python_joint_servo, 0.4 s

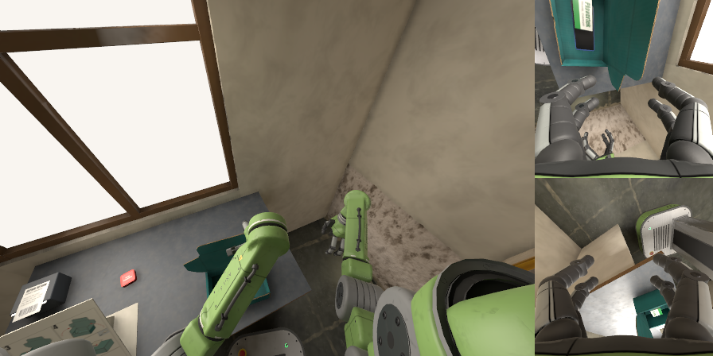R joints 26 -15 63 52 62 -140 -136, 426 -331 145, -9 20 -98, -96 23 14, 82, tips 18 -49 147, 18 49 147, -18 49 146, -18 -49 146. L joints -49 -36 82 82 37 -150 -66, 387 -12 329, 41 11 -91, 87 24 43, 78, tips 18 47 147, 18 -47 146, -18 -47 147, -18 47 146. Torso joints 822. Base. Camera 113 -13 891, 70 -10 -71, -14 -99 0
right.servo_j([0.461, -0.268, 1.093, 0.904, 1.086, -2.443, -2.382])
right.gripper.move(0.082)
right.move_thumb(0.018, -0.049, 0.147)
right.move_index(0.018, 0.049, 0.147)
right.move_middle(-0.018, 0.049, 0.146)
right.move_ring(-0.018, -0.049, 0.146)
left.servo_j([-0.861, -0.634, 1.425, 1.435, 0.652, -2.621, -1.157])
left.gripper.move(0.078)
left.move_thumb(0.018, 0.047, 0.147)
left.move_index(0.018, -0.047, 0.146)
left.move_middle(-0.018, -0.047, 0.147)
left.move_ring(-0.018, 0.047, 0.146)
torso.move(0.822)
base.move(0.000, 0.000, 0.000)

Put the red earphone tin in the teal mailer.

right.servo_j([0.461, -0.270, 1.095, 0.905, 1.086, -2.443, -2.381])
right.gripper.move(0.083)
right.move_ring(-0.018, -0.050, 0.146)
left.servo_j([-0.531, -0.585, 1.437, 1.487, 0.714, -2.625, -1.405])
left.gripper.move(0.079)
left.move_thumb(0.018, 0.048, 0.147)
